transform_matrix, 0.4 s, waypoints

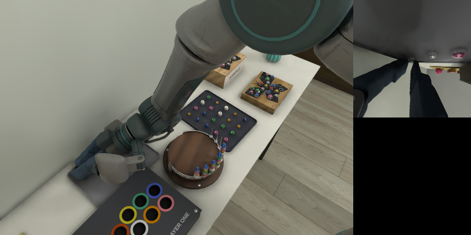R 732 -6 25, 62 60 -50, -62 77 16, 11. Base. Camera 410 145 565, 25 -58 -78, -92 -39 0
matrix: -0.484 -0.620 0.617 0.732 -0.212 0.767 0.605 -0.006 -0.849 0.162 -0.503 0.025; gripper: 0.011
base: 0.000 0.000 0.000

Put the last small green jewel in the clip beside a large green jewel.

matrix: -0.481 -0.619 0.621 0.733 -0.212 0.770 0.602 -0.007 -0.850 0.158 -0.502 0.021
